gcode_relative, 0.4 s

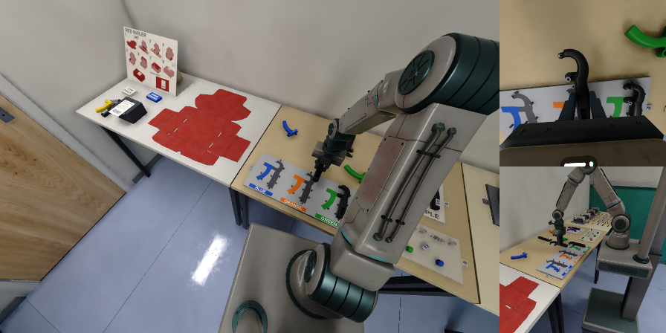R 492 5 901, 1 -1 -100, -20 -98 0, 25. Base. Camera -9 170 1563, 53 16 -84, 29 -96 0

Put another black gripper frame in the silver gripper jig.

G91 G1 X-73.0 Y23.6 Z-11.0 A-0.1 B0.0 C0.2 S0.0
